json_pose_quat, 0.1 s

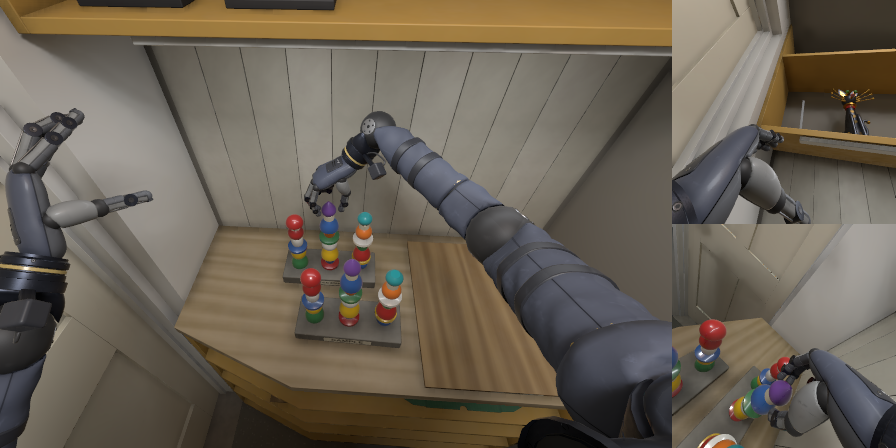R 647 -137 267, -1 0 -100, 15 99 0, 41, tips 15 19 125, 24 75 126, 6 74 125, -10 40 66, -21 39 58. L 517 182 554, 72 -69 -3, -41 -39 -82, 96, tips 15 12 123, 21 -106 124, 4 -106 125, -13 -107 122, -28 -104 102. Camera 127 -20 787, 66 -17 -73, -25 -97 0
{"right": {"position": [0.647, -0.137, 0.267], "rotation": [0.004, -0.075, -0.997, 0.002], "gripper": 0.041, "thumb": [0.015, 0.019, 0.125], "index": [0.024, 0.075, 0.126], "middle": [0.006, 0.074, 0.125], "ring": [-0.010, 0.040, 0.066], "little": [-0.021, 0.039, 0.058]}, "left": {"position": [0.517, 0.182, 0.554], "rotation": [0.072, -0.466, 0.547, -0.691], "gripper": 0.096, "thumb": [0.015, 0.012, 0.123], "index": [0.021, -0.106, 0.124], "middle": [0.004, -0.106, 0.125], "ring": [-0.013, -0.107, 0.122], "little": [-0.028, -0.104, 0.102]}}

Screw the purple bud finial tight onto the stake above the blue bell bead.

{"right": {"position": [0.648, -0.136, 0.268], "rotation": [-0.001, 0.064, -0.998, 0.003], "middle": [0.006, 0.075, 0.125], "little": [-0.022, 0.039, 0.059]}, "left": {"position": [0.517, 0.183, 0.554], "rotation": [0.072, -0.466, 0.548, -0.691]}}
